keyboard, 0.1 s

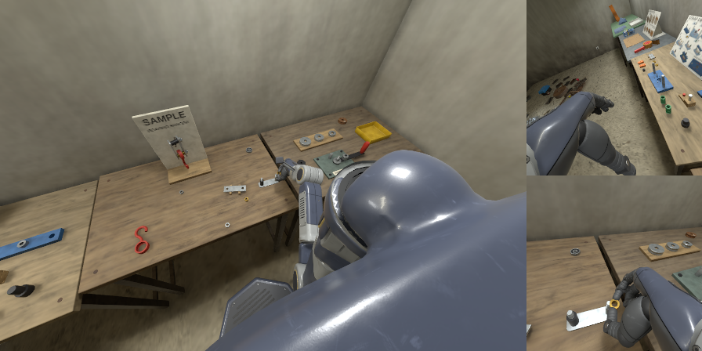R 67 625 481, -48 87 13, 26 0 97, 5, tips 18 31 106, 19 59 108, 7 44 66, -10 41 59, -22 40 54. L -569 293 -109, -21 97 15, 82 9 57, 96, tips 15 12 123, 21 -106 124, 4 -106 125, -13 -107 122, -28 -104 102. Base. Head -36 53. Camera 1507, 0 80 61, 100 0 0

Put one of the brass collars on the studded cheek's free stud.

R> d1 x3
